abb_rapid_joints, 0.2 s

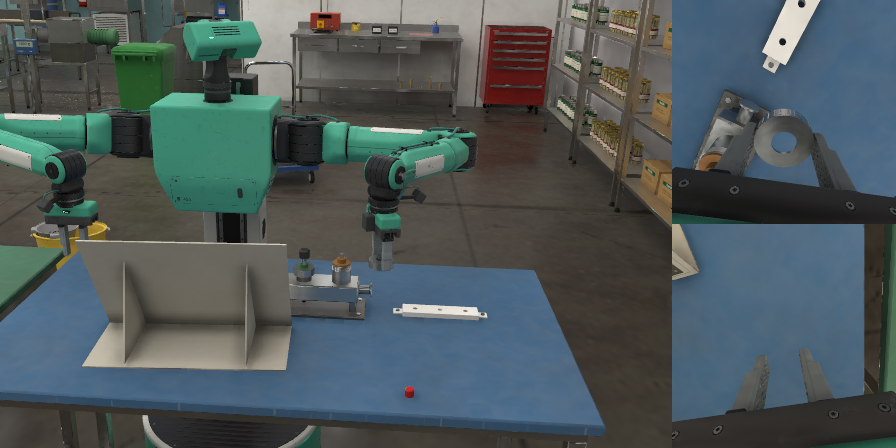R joints 104 65 -105 132 -87 84 -113, 422 -271 971, 0 1 -100, 0 -100 -1, 33. L joints 96 85 -91 118 92 -93 142, 451 462 995, 1 0 -100, 95 32 1, 58. Torso joints 614. Base. Camera 1963 462 1634, -94 -7 -34, -8 100 2
T_ROB_R: MoveAbsJ [103.8,64.7,-104.5,132.2,-87.1,84.2,-113.3], vmax, fine, tool0;
T_ROB_R: g_MoveTo 32.9;
T_ROB_L: MoveAbsJ [95.5,84.8,-90.9,117.9,92.0,-93.4,141.9], vmax, fine, tool0;
T_ROB_L: g_MoveTo 57.7;
Set_torso [614.4];
Set_base [0.0,0.0,0.0];

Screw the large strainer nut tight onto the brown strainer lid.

T_ROB_L: MoveAbsJ [98.3,83.4,-87.3,122.9,96.5,-98.4,148.6], vmax, fine, tool0;
T_ROB_L: g_MoveTo 41.9;
